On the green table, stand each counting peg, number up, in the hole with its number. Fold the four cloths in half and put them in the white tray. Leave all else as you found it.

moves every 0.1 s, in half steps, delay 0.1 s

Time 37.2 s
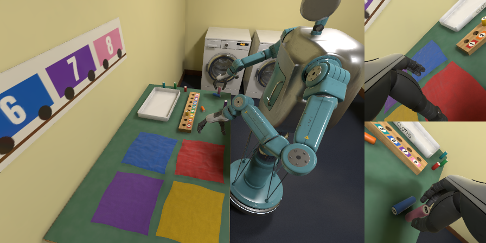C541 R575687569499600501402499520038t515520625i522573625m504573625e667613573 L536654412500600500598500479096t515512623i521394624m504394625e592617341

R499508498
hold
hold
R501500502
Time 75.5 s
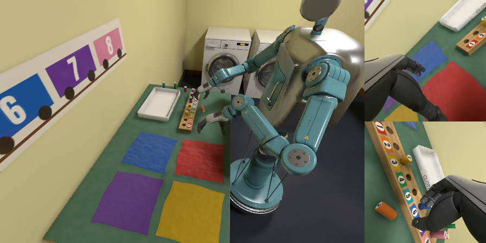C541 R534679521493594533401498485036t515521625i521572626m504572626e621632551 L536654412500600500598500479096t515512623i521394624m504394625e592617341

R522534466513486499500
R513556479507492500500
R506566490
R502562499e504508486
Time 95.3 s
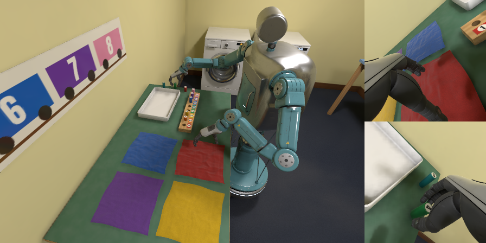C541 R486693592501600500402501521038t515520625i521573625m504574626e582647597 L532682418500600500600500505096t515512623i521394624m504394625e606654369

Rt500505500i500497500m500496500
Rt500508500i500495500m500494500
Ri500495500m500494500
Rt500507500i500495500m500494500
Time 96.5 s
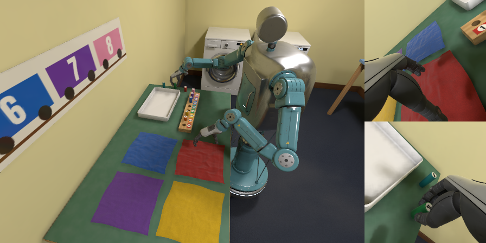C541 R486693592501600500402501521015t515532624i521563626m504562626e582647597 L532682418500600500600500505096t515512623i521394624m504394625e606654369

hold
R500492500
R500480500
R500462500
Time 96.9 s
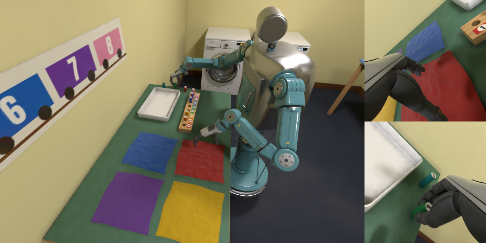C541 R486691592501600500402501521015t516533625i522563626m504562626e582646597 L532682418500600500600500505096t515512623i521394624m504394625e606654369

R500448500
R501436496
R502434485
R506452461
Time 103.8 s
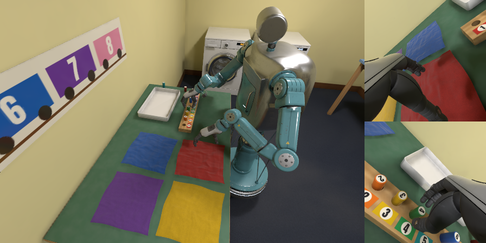C541 R511682507500600500402500520037t515521624i521573626m504573626e569664560 L532682418500600500600500505096t515512623i521394624m504394625e606654369

R469466554e485478535
R459484571e493478552
R454494576e502480553
R455500578e506482552
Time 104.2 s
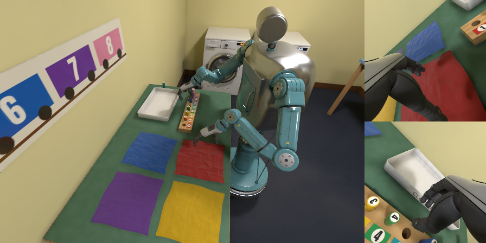C541 R505677518500600500402500520037t515521624i521573626m504573626e567660566 L532682418500600500600500505096t515512623i521394624m504394625e607654369

R455502580
R453502581
R453502581
R453500579
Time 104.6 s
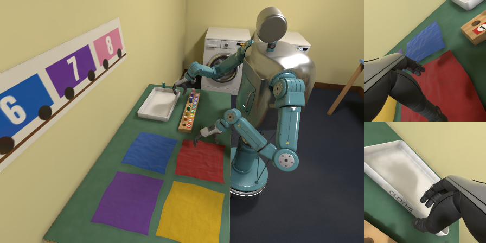C541 R494677535500600500402500520037t515521624i521573626m504573626e568656576 L532682418500600500600500505096t515512623i521394624m504394625e606654369

R455500578
R455500578
R453500581
R453500579
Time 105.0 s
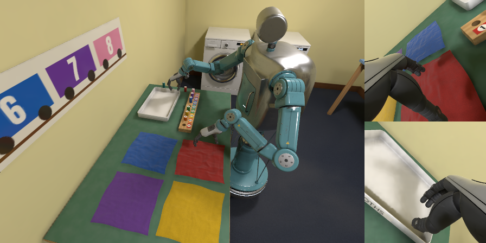C541 R485678552500600500402500520037t515521624i521573626m504573626e569652583 L532682418500600500600500505096t515512623i521394624m504394625e606654369

R455502578
R455502578
R455500580501502502500
R453500579
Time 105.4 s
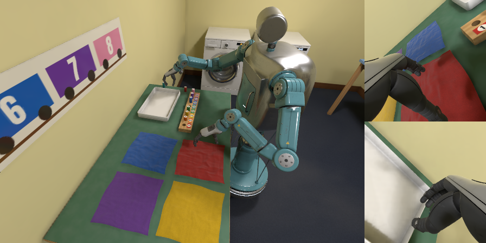C541 R474678570500600500402500520037t515521624i521573626m504573626e566647587 L532682418500600500600500505096t515512623i521394624m504394625e606654369

R453502579
R455504578
R458510574
R472530549
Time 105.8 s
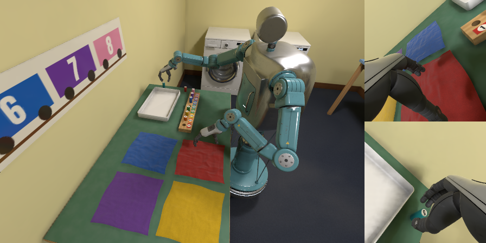C541 R464678587500600500402500521037t515521624i521573626m504573626e561641587 L532682418500600500600500505096t515512623i521394624m504394625e606654369

R487550522
R497548505
R500534500
R500522500
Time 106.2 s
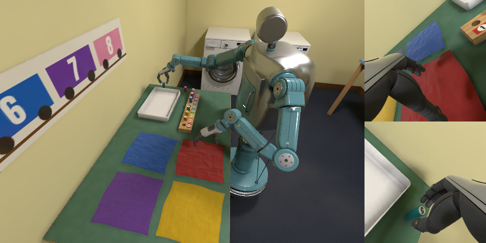C541 R462687592500600500402500521037t515521624i521573626m504573626e558640584 L532682418500600500600500505096t515512623i521394624m504394625e606654369

R500518500
R500514500
R500510500
R500506500
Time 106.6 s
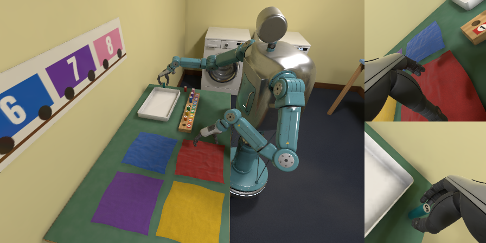C541 R462691592500600500402500521037t515521624i521573626m504573626e558641583 L532682418500600500600500505096t515512623i521394624m504394625e606654369

hold
hold
R499500498
hold
hold
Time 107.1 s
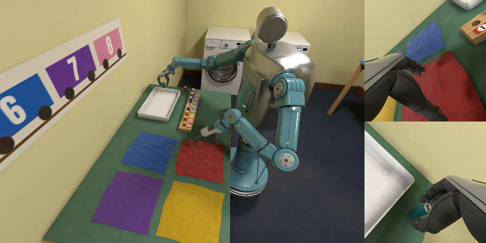C541 R462691592500600500402500521037t515521624i521573626m504573626e558641583 L532682418500600500600500505096t515512623i521394624m504394625e606654369

Rt500503500i500496500m500497500
Rt500505500i500494500m500494500
Ri500494500
Rt500504500i500494500m500494500
Rt500504501i500494500m500494500
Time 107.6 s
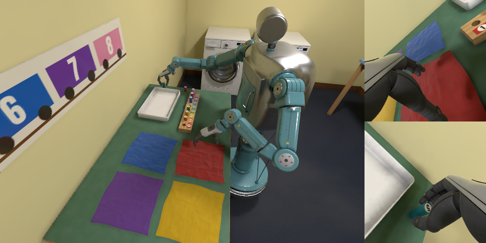C541 R462691592500600500402500521028t515525624i521568626m504568626e558641583 L532682418500600500600500505096t515512623i521394624m504394625e606654369

Rt500503501i500494500m500494500
Rt500504500i500494500m500494500
Rt500506500i500494500m500494500
Rt500502499m500494499
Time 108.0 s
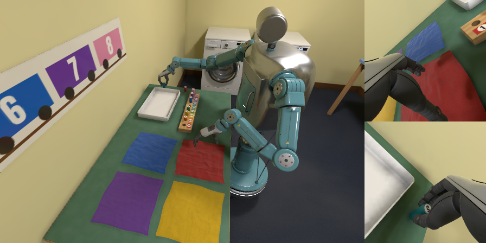C541 R462691592500600500402500521018t515528625i521561626m504561626e558641583 L532682418500600500600500505096t515512623i521394624m504394625e606654369

Rt500505499i500497499m500499499
Rt500508498i499496498m500499499
hold
Rm500498499
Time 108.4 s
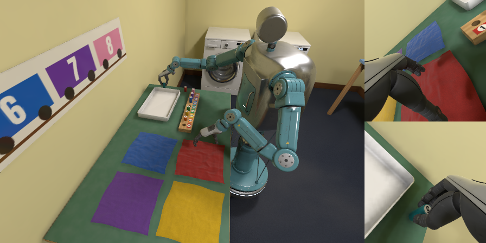C541 R462691592500600500402500521016t515529625i521559626m504560626e558641583 L532682418500600500600500505096t515512623i521394624m504394625e606654369

hold
hold
R500492500
R500482500
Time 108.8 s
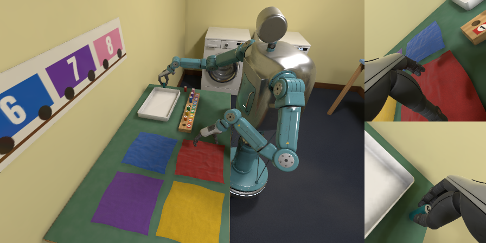C541 R462691592500600500402500521015t515529625i521559626m504560626e558641583 L532682418500600500600500505096t515512623i521394624m504394625e606654369

R500462500
R500446500
R503434497
R507434488e503482520
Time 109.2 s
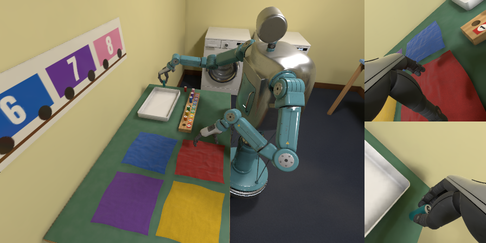C541 R462684592500600500402500521015t515529625i521559626m504560626e558640584 L532682418500600500600500505096t515512623i521394624m504394625e606654369

R519454464
R532480444
R538496434
R538498432
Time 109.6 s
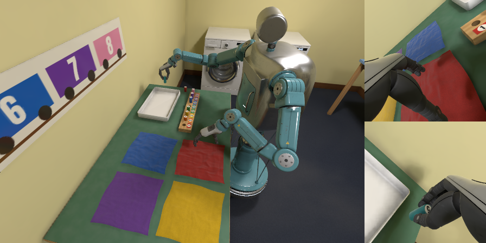C541 R467674583499600501402499521015t515529625i521559626m504560626e562641588 L532682418500600500600500505096t515512623i521394624m504394625e606654369

R537498430
R540498431
R540500431
R538498432
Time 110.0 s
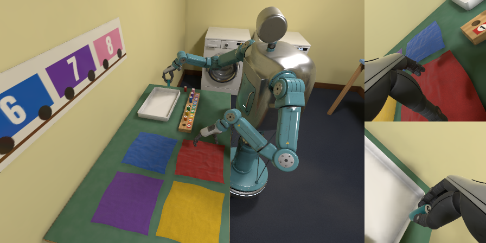C541 R475673568499600500402499521015t515529625i521559626m504560626e566646587 L532682418500600500600500505096t515512623i521394624m504394625e606654369

R538498432499498498500
R538498432
R538498432
R538498432
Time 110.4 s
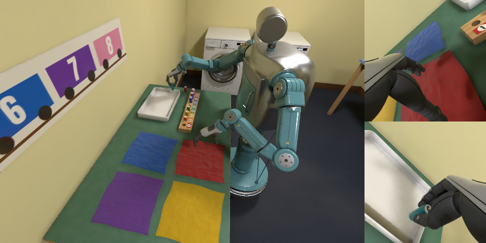C541 R482673555500600500402500520015t515529625i521559626m504560626e567649585 L532682418500600500600500505096t515512623i521394624m504394625e606654369

R540500431
R542500433
R546504440e504514482
R553508444
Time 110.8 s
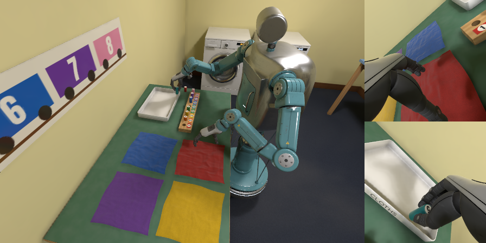C541 R491673540500600500402500520015t515529625i521559626m504560626e567653580 L532682418500600500600500505096t515512623i521394624m504394625e606654369

R556510448
R559510449
R559510449
R555512450
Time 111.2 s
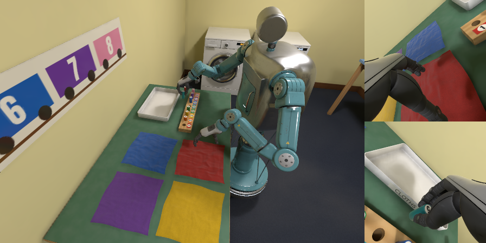C541 R503675529500600500402500520015t515529625i521559626m504560626e569657576 L532682418500600500600500505096t515512623i521394624m504394625e606654369

R545522459
R532530471
R517528487
R507522496
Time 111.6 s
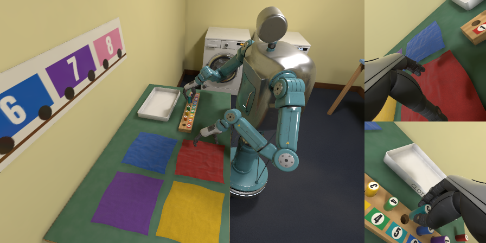C541 R513679520500600500402500520015t515529625i521559626m504560626e573661572 L532682418500600500600500505096t515512623i521394624m504394625e606654369

hold
R500504500
R498500501
hold
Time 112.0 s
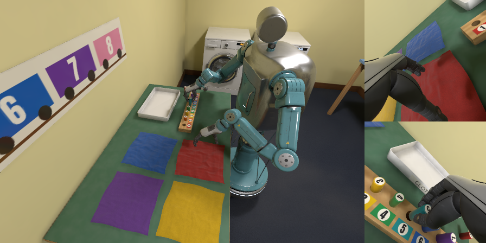C541 R514682519500600500402500520015t515529625i521559626m504560626e574662572 L532682418500600500600500505096t515512623i521394624m504394625e606654369

hold
R500502500
R498504499
R496508499501500498500
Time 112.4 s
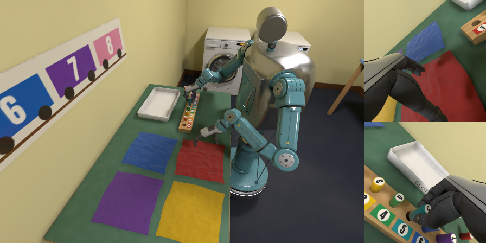C541 R514682519500600500402500520015t515529625i521559626m504560626e574662572 L532682418500600500600500505096t515512623i521394624m504394625e606654369

R496510499
R498510499
R499510498
R500510500
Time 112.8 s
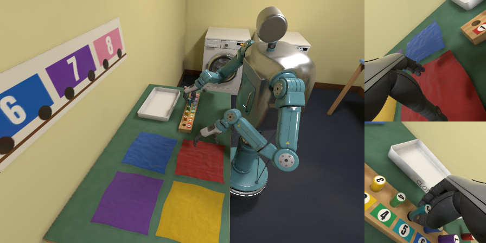C541 R513685519501600501402501520015t515529625i521559626m504560626e574663571 L532682418500600500600500505096t515512623i521394624m504394625e606654369

R500512500
R500512500
R500510500
R500510500
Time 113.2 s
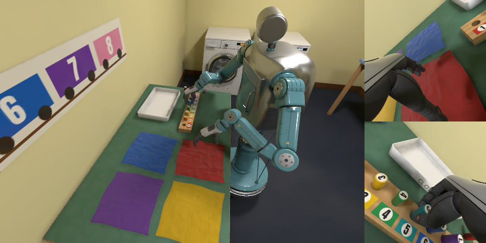C541 R513687519501600501402501520015t515529625i521559626m504560626e575663571 L532682418500600500600500505096t515512623i521394624m504394625e606654369

R500510500
R500510500
R500506500
hold
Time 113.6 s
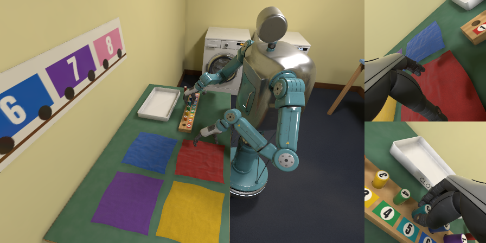C541 R513689519501600501402501520015t515529625i521559626m504560626e576663571 L532682418500600500600500505096t515512623i521394624m504394625e606654369

R500500500
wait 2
Rt500503499i500498499m500499499
R500500500t500501500i500499500m500499500
Rt500499500i500501500m500501500
Rt500498500i500502500m500502500
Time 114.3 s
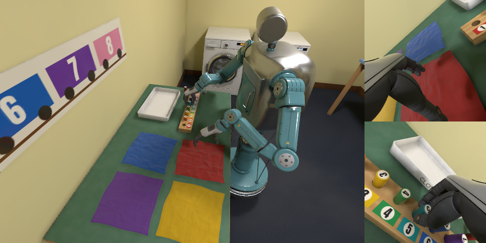C541 R513689519501600501402501520017t515528625i521560626m504560626e576664571 L532682418500600500600500505096t515512623i521394624m504394625e606654369

Rt500498500i500503500m500503500
Rt500497500i500503500m500503500
Rt500493500i500509500m500509500
Rt500493500i500511500m500510500
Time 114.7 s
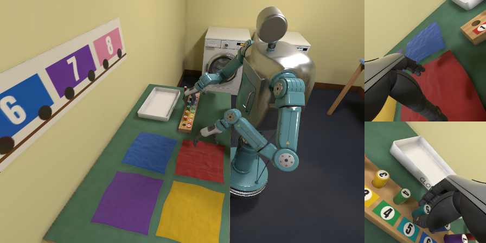C541 R513689519501600501402501520023t515526625i521563626m503564626e576664572 L532682418500600500600500505096t515512623i521394624m504394625e606654369

Rt500496500
hold
Rm501501500
Rt500500499
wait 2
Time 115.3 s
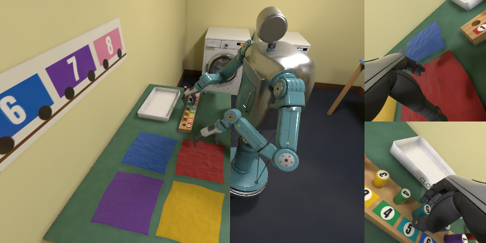C541 R513689519501600501402501520038t515521625i521573626m504573626e576664571 L532682418500600500600500505096t515512623i521394624m504394625e606654369

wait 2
R500492500
R500478500e486492504
R500458500
R500444506
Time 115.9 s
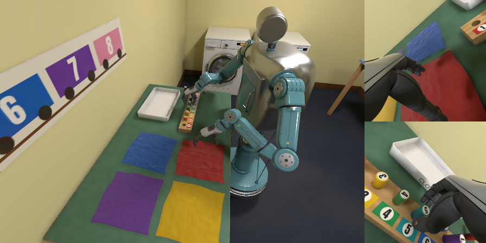C541 R513686519501600501402501520038t515520624i521573626m504573626e574662572 L532682418500600500600500505096t515512623i521394624m504394625e606654369

R497444528
R496458553
R493478574
R492494585
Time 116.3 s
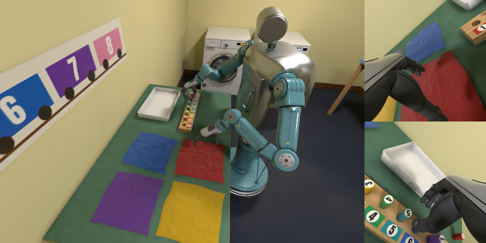C541 R513676525501600501402501520038t515520624i521573626m504573626e572660575 L532682418500600500600500505096t515512623i521394624m504394625e606654369

R493500589
R493502591
R491502591e543464567
R491502591e544460565
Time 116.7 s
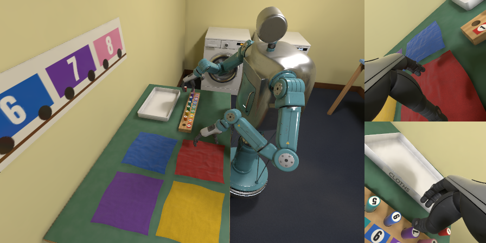C541 R511675544501600501402501520038t515520624i521573626m504573626e580654589 L532682418500600500600500505096t515512623i521394624m504394625e606654369

R491500589499502502500e544458556
R491500589e543458551
R493502589500500500500e541458545
R492506587
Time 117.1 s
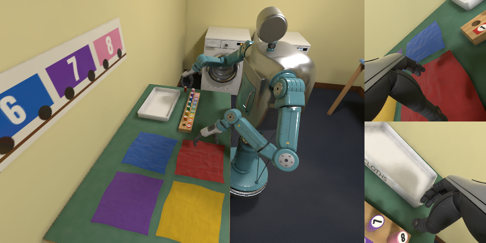C541 R509675563500600500402500521038t515520624i521573626m504573626e590645602 L532682418500600500600500505096t515512623i521394624m504394625e607654369

R493522574
R496544555
R498560530
R499562511
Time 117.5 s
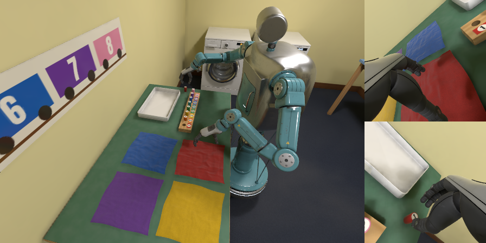C541 R508680579501600500402501520038t515520624i521573626m504573626e597640607 L532682418500600500600500505096t515512623i521394624m504394625e607654369

R500550500
R502532499
R502520499
R500516500
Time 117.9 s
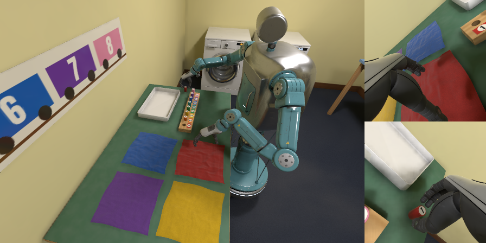C541 R508691580501600500402501520038t515520624i521573626m504573626e598644605 L532682418500600500600500505096t515512623i521394624m504394625e606654369

R499514498
R499510498
R500506500
hold
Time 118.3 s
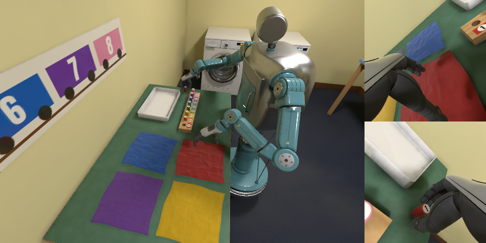C541 R508694580501600500402501520038t515520624i521573626m504573626e599645604 L532682418500600500600500505096t515512623i521394624m504394625e606654369

R500502500
hold
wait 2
Rt500504500i500493499m500494499
hold
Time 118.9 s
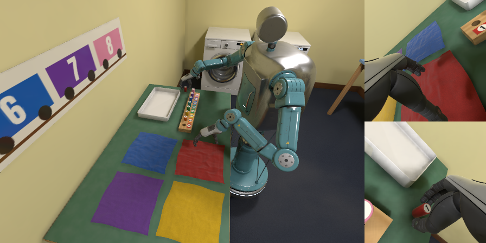C541 R508694580501600500402501520038t515520624i521573626m504573626e599645604 L532682418500600500600500505096t515512623i521394624m504394625e606654369

Ri500494500m500494500
Rt500503500i500496500m500495500
Rt500503500i500496500m500496500
Rt500504500i500495500m500495500
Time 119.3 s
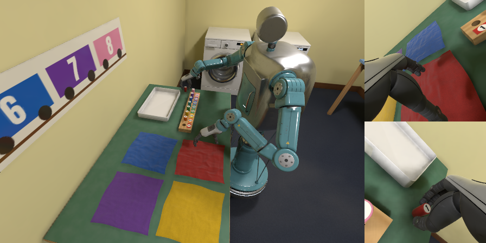C541 R508694580501600500402501520027t515524624i521566625m504566625e599645604 L532682418500600500600500505096t515512623i521394624m504394625e606654369

Rt500504500i500495500m500495500
Rt500504500i500495500m500495500
Rt500504500i500495500m500495500
Rt500501500i500499500m500499500
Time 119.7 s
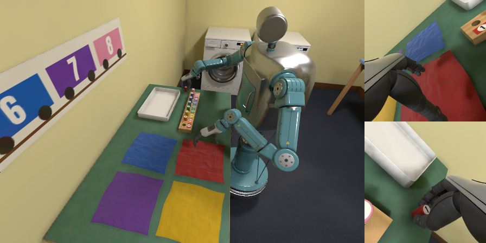C541 R508694580501600500402501520018t515528624i521561626m504560625e599645604 L532682418500600500600500505096t515512623i521394624m504394625e606654369

Rt500505499i500497499m500499499
hold
Rt500507499i500496499m500497499
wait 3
R500492500
R500482500
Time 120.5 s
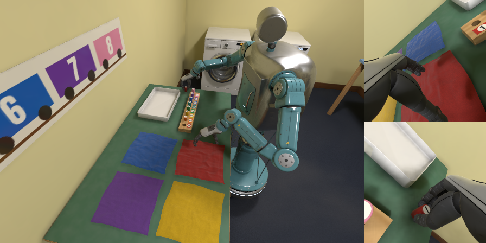C541 R508694580501600500402501520016t515529625i521559626m504560626e599645604 L532682418500600500600500505096t515512623i521394624m504394625e606654369

R500462500
R500446500
R499432498
R498428492
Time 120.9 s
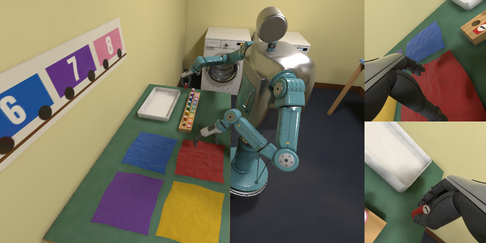C541 R508685580501600500402500521016t515529625i521559626m504560626e598642606 L532682418500600500600500505096t515512623i521394624m504394625e606654369

R493448467500498500500
R490474441500496500500
R486492425500494500500
R485498421500494500500
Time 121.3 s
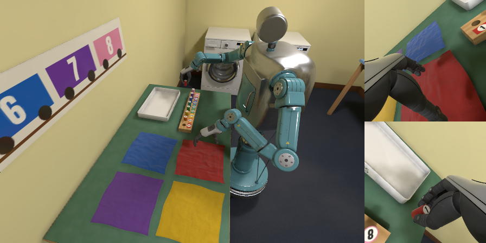C541 R506676569500600500402500518016t515529625i521559626m504560626e590643603 L532682418500600500600500505096t515512623i521394624m504394625e606654369

R487500421498494501500
R487500423498494501500
R487502423500494500500
R487502421500494500500
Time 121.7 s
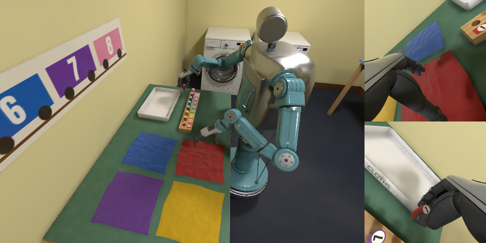C541 R503676555500600500401500514016t515529625i521559626m504560626e583648597 L532682418500600500600500505096t515512623i521394624m504394625e606654369

R487502421500494500500
R487500423500494500500
R486500423
R485500421498494501500
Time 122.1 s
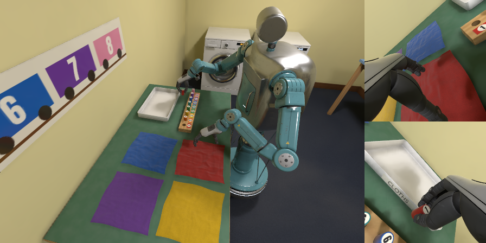C541 R500676535500600500401500510016t515529625i521559626m504560626e572655582 L532682418500600500600500505096t515512623i521394624m504394625e606654369

R487500421498494501500
R487502423501494502500
R487502423500494500500
R487500421500494500500
